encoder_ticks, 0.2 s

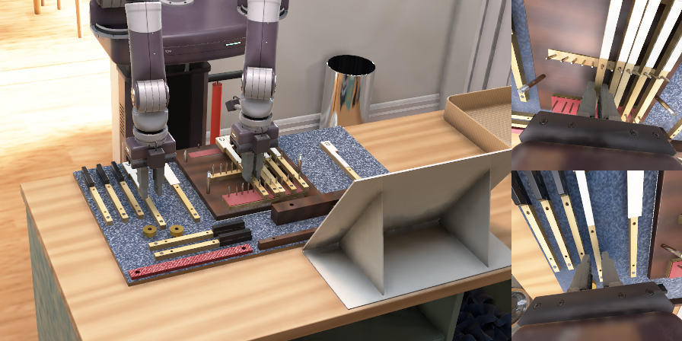R joints 8 39 30 87 1 24 -9, 460 -245 921, 0 1 -100, 0 100 1, 21. L joints -26 49 22 78 1 31 25, 466 -13 916, 0 -1 -100, 1 100 -1, 11. Torso joints 806. Base. Camera 1899 -732 1919, -76 39 -53, 42 91 6
2140,2490,2388,3038,2056,2324,1950,21,1749,2602,2303,2930,2056,2404,2336,11,806,0,0,2048

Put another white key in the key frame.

2136,2518,2393,3021,2043,2308,1971,21,1749,2602,2303,2930,2056,2404,2337,0,806,0,0,2048
